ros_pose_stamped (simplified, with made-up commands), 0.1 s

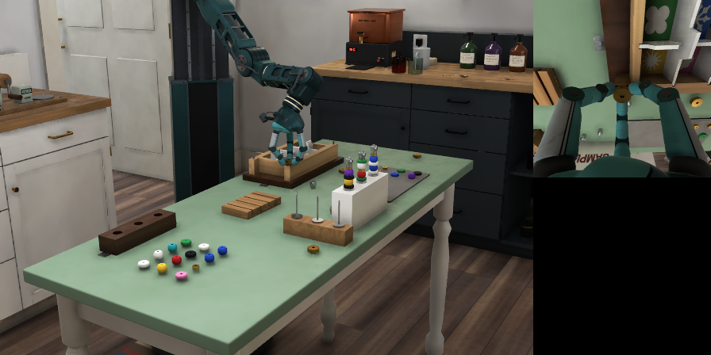R 548 193 81, 0 1 -100, -20 98 1, 23, tips 0 -20 151, 17 10 152, -16 9 151. Base. Camera 2440 -278 644, -93 20 -30, 21 98 -2
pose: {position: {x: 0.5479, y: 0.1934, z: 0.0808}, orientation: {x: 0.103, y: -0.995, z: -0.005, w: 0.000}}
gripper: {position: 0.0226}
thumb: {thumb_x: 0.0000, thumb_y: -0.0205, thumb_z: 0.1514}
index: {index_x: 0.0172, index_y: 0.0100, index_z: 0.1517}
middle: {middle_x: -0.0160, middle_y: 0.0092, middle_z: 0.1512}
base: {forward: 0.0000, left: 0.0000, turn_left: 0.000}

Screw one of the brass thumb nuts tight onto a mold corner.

pose: {position: {x: 0.5489, y: 0.1939, z: 0.0809}, orientation: {x: 0.186, y: -0.983, z: -0.002, w: 0.001}}
gripper: {position: 0.0235}
thumb: {thumb_x: 0.0000, thumb_y: -0.0209, thumb_z: 0.1514}
index: {index_x: 0.0173, index_y: 0.0094, index_z: 0.1513}
middle: {middle_x: -0.0165, middle_y: 0.0094, middle_z: 0.1511}
